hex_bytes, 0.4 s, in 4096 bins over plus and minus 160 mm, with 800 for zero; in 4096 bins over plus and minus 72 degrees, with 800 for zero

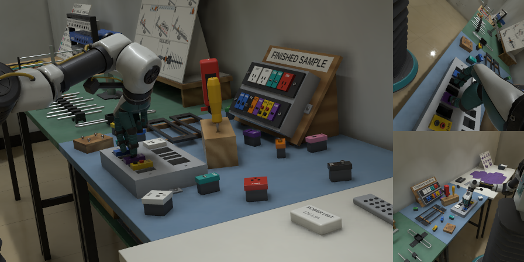R -190 389 1411, 0 100 0, -39 0 92, 33, tips 16 22 124, 24 71 126, 6 71 125, -10 40 64, -22 40 58. Base. Camera 455, -3 25 97, 99 10 0

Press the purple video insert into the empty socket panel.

8117FC8717FF7FD800A8380080080080080080080080080080080081180A7F380B800800800
